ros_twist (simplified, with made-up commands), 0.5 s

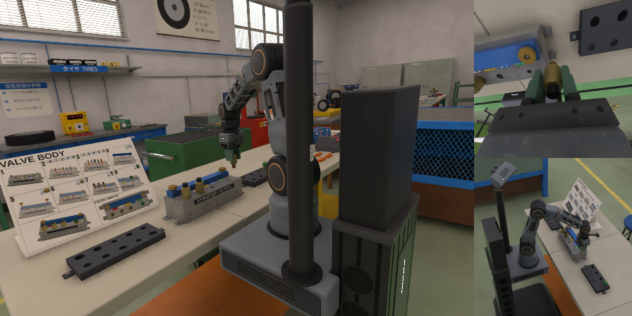R 424 -136 1002, 1 -1 -100, 2 -100 1, 29. Base. Camera -321 617 1262, 67 -70 -24, -73 -68 -7

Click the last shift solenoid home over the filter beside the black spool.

twist: {linear: {x: -0.049, y: 0.234, z: 0.011}, angular: {x: 0.00, y: 0.00, z: 0.00}}
gripper: {position: 0.001}
cmd_vel: {linear: {x: 0.000, y: 0.000}, angular: {z: 0.000}}
